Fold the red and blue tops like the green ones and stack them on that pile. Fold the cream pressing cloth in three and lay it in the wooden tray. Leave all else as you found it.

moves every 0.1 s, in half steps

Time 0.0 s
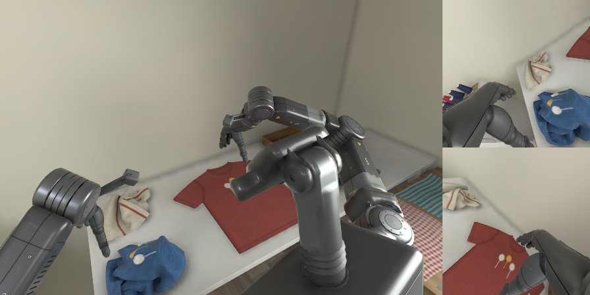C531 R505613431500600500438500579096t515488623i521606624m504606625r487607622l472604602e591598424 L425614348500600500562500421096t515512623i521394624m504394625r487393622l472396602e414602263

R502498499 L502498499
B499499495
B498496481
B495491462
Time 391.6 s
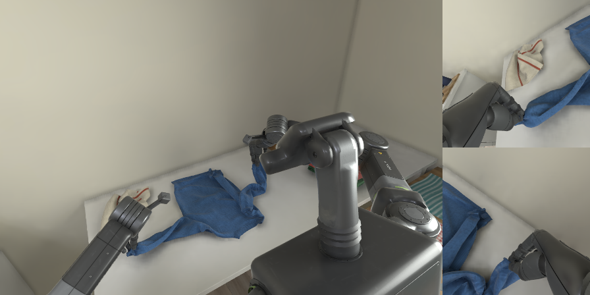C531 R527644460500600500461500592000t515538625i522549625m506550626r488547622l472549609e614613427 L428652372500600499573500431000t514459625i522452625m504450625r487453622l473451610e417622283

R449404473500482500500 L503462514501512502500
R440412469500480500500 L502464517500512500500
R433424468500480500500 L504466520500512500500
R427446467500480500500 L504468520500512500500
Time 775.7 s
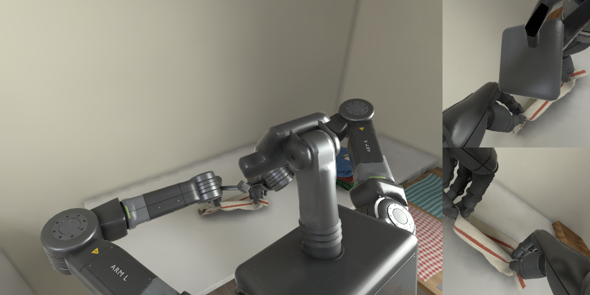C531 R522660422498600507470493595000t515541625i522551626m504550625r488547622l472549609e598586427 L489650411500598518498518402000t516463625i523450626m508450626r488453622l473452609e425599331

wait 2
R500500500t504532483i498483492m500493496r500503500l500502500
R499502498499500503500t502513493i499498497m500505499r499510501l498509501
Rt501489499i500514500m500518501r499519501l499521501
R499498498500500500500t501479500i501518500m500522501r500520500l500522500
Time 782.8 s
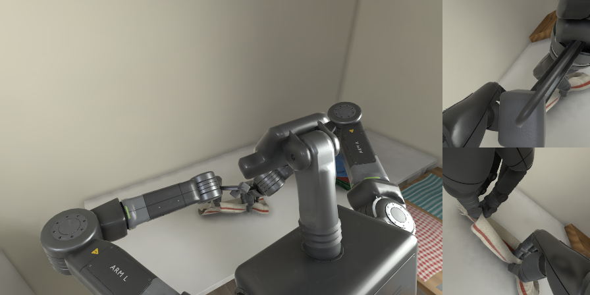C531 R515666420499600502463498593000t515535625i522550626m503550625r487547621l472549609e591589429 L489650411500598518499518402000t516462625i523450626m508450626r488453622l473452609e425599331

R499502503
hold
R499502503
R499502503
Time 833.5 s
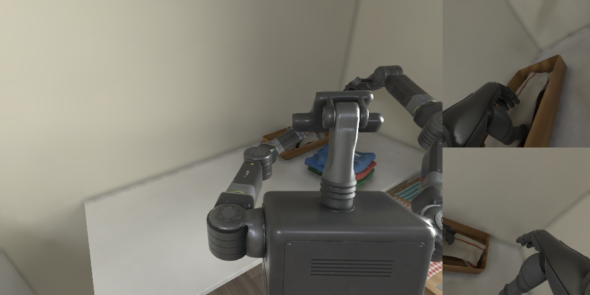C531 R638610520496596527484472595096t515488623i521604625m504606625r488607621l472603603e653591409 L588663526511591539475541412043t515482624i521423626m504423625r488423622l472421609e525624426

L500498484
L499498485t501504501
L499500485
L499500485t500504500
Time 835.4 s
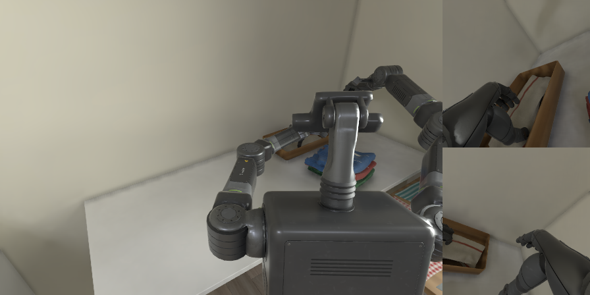C531 R639610520496596527485472595096t515488623i521604625m504606625r488607621l472603603e653591409 L589658523511591539475541412049t515487625i521423626m504423625r488423622l472421609e519621428

L493454504t500496499
L488454502498498501500
L480450502496496500500
L470448498494494501500
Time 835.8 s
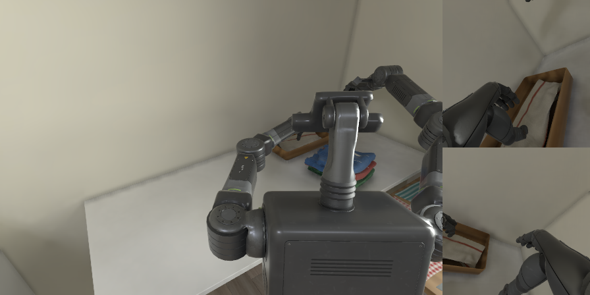C531 R639610520496596527485472595096t515488623i521604625m504606625r488607621l472603603e653591409 L587649524510592537477539411045t515483624i521423626m504423625r488423622l472421609e519617428

L458448493492492502500
L450448488492492502500
L443452483492492502500e455468506
L442456481492492502500
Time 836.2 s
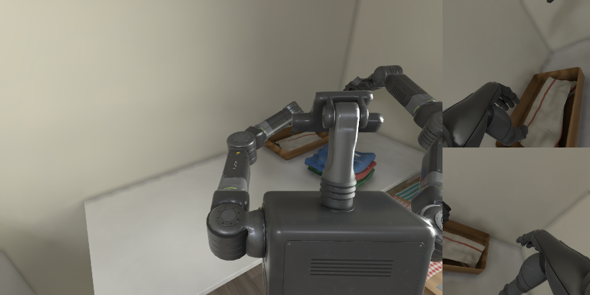C531 R638609520496596527485472595096t515488623i521604625m504606625r488607621l472603603e653591409 L577639522507594533481534408045t515483624i521423626m504423625r488423622l472421609e511611430

L444460480492492502500
L451468481491492500500
L454470482494490501500
L458474482494490501500
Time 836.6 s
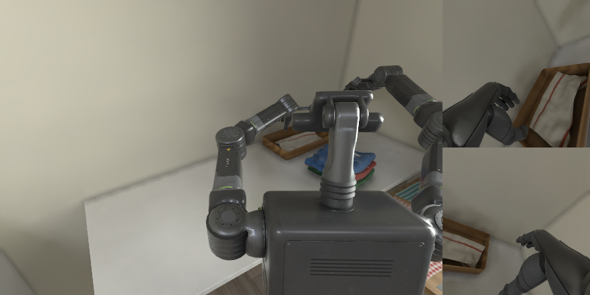C531 R638610520496596527485472595096t515488623i521604625m504606625r488607621l472603603e653591409 L568633519504596529487529405045t515483624i521423626m504423625r488423622l472421609e503606430

L460478481496492500500
L464482481496492500500
L468486483496492500500
L474488487
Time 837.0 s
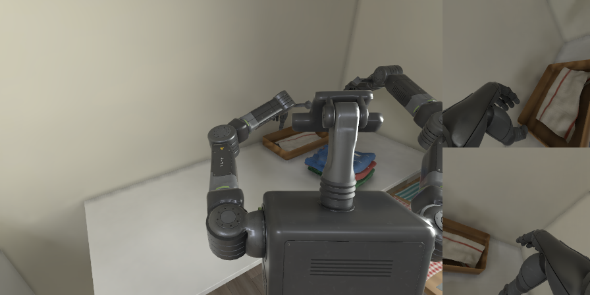C531 R638610520496596527485472595096t515488623i521604625m504606625r488607621l472603603e653591409 L561630516503596526492526404045t515483624i521423626m504423625r488423622l472421609e497604430

hold
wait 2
L498498496
hold
hold
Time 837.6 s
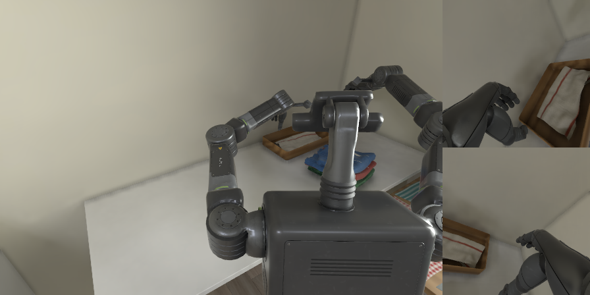C531 R639610520496596527485472595096t515488623i521604625m504606625r488607621l472603603e653591409 L560630515502597526492526404045t515483624i521423626m504423625r488423622l472421609e495604430

hold
hold
L491490487t500502500i500498500m500498500r500497500l500498500
L480482476t500508500i500492500m500492500r500492500l500492500e476484497
L473474467498498501500t500513500i500487500m500487500r500487500l500488499e468482495
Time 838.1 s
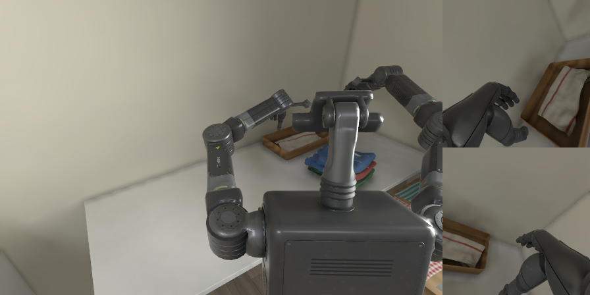C531 R639610520496596527485472595096t515488623i521604625m504606625r488607621l472603603e653591409 L559629513502597526492526404050t515486624i521420626m504420625r488420622l472417610e492603429

L471472463t500517500i500484499m500484500r500484500l500486497
L472472461t500517500i500483500m500483500r500485499l500487495
L468470458t500517499i500487499m500483500r500487500l501490495
L464468451l500492496
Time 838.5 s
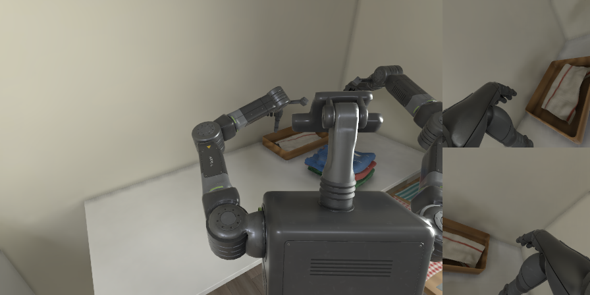C531 R639610520496596527485472595096t515488623i521604625m504606625r488607621l472603603e653591409 L553624506502597526492526404093t515507624i521398626m504399625r488401622l472401605e484600428

L462468446497500499500i500496499r500494500l500494497
L460470442r500495500
L458472439496500500500e448482480
L456472435e450482479
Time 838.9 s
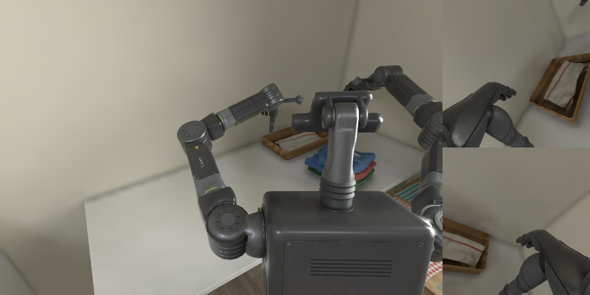C531 R638610520496596527485472595096t515488623i521604625m504606625r488607621l472603603e653591409 L545617494502597524492524403096t515512623i521396625m504394625r487393622l472396603e474598425

L456472431496498502500
L456476431
L458478432498498501500
L460480435497498499500
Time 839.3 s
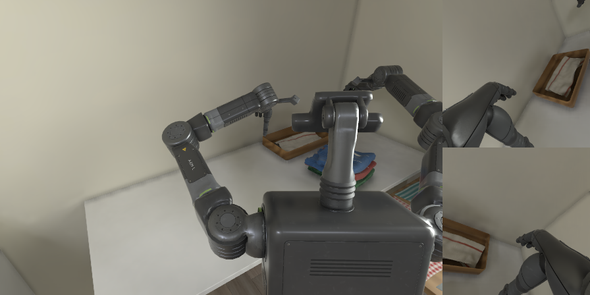C531 R638610520496596527485472595096t515488623i521604625m504606625r488607621l472603603e653591409 L538614482501597523494523403096t515512623i521396625m504394625r487393622l472396602e464595420

L461480437
L466484441496498500500
L468486445e467490477
L472488449
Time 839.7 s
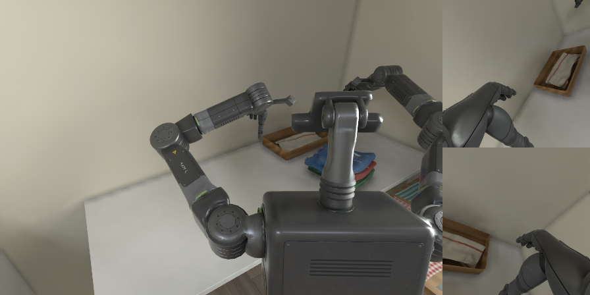C531 R638610520496596527484472595096t515488623i521604625m504606625r488607621l472603603e653591409 L531611471501598522495522403096t515512623i521396625m504394625r487393622l472396602e456594415

L474490453498498501500
L477494458
L480494463
L487496475
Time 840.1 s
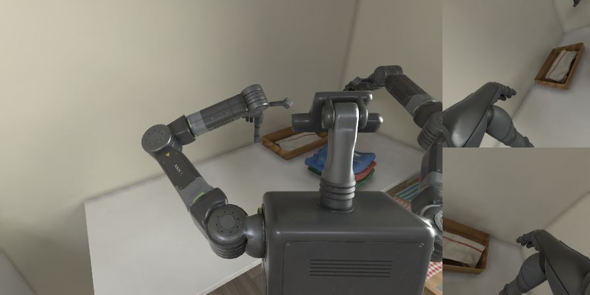C531 R638609520496596527485472595096t515488623i521604625m504606625r488607621l472603603e653591409 L526610462501598521496521402096t515512623i521396625m504394625r487393622l472396602e451594412

hold
hold
hold
hold
hold
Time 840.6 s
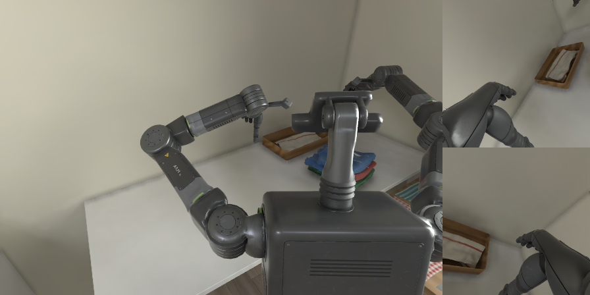C531 R638610520496596527484472595096t515488623i521604625m504606625r488607621l472603603e653591409 L526610461501598521495521402096t515512623i521396625m504394625r487393622l472396602e451594411

L502498499
L503498501
hold
hold
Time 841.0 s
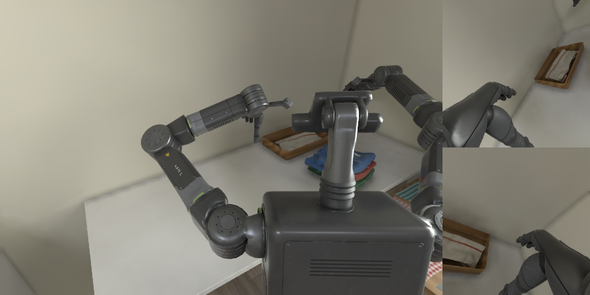C531 R638610520496596527485472595096t515488623i521604625m504606625r488607621l472603603e653591409 L526610462501598521495521402096t515512623i521396625m504394625r487393622l472396602e451593412

hold
hold
hold
hold
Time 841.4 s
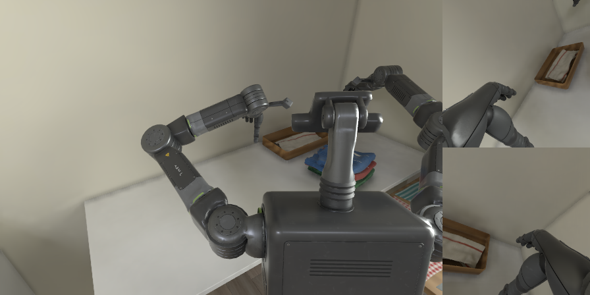C531 R638610520496596527485472595096t515488623i521604625m504606625r488607621l472603603e653591409 L526610462501598521495521402096t515512623i521396625m504394625r487393622l472396602e451593412

hold
hold
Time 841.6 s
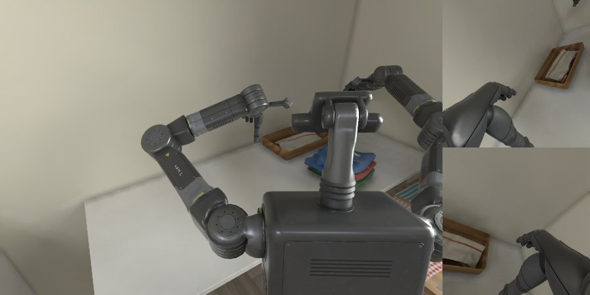C531 R638610520496596527485472595096t515488623i521604625m504606625r488607621l472603603e653591409 L526610462501598521495521402096t515512623i521396625m504394625r487393622l472396602e451593412

hold
hold
hold
hold
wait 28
done
